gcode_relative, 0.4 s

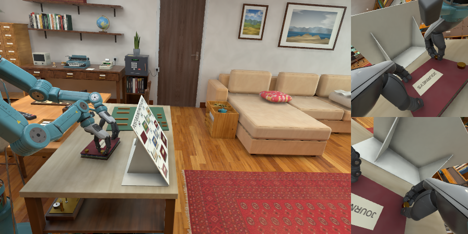R 494 -150 843, 0 -1 -100, 63 -78 1, 14, tips 15 31 125, 25 59 126, 7 60 126. L 552 -7 842, -21 -27 -94, -66 74 -6, 59, tips 18 -10 124, 21 -83 125, 5 -84 125. Base. Camera 293 -1109 1388, 49 79 -36, 86 -51 6

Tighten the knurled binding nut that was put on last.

T1 G91 G1 X0.0 Y0.0 Z0.0 A0.0 B0.0 C0.0 S29.0
T1 M100 (thumb) -0.1 -7.4 0.1
T1 M100 (index) -0.2 11.4 0.0
T1 M100 (middle) 0.1 6.8 -0.1
T2 G91 G1 X0.0 Y0.0 Z0.0 A0.0 B0.0 C0.0 S58.6
